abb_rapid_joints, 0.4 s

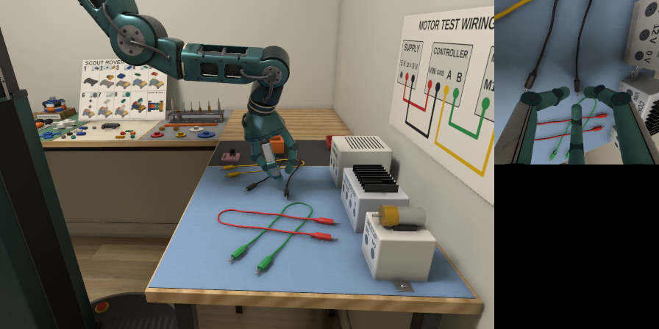R joints 7 27 58 20 -101 32, 540 -27 59, 30 -7 -95, 71 -65 27, 27, tips 0 -22 153, 19 11 152, -19 11 153. Torso joints 811. Base. Camera 443 -695 364, 3 92 -39, 100 -5 -3
MoveAbsJ [7.4,27.2,57.8,19.8,-101.2,31.8], vmax, fine, tool0;
g_MoveTo 27.0;
Set_thumb [0.0,-21.7,152.7];
Set_index [19.2,11.1,152.4];
Set_middle [-18.7,10.8,152.9];
Set_torso [811.1];
Set_base [0.0,0.0,0.0];

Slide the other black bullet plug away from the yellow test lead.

MoveAbsJ [6.2,20.5,68.3,27.3,-92.9,58.6], vmax, fine, tool0;
g_MoveTo 27.6;
Set_thumb [0.0,-22.5,152.9];
Set_index [18.8,10.8,152.1];
Set_middle [-18.7,10.6,153.0];
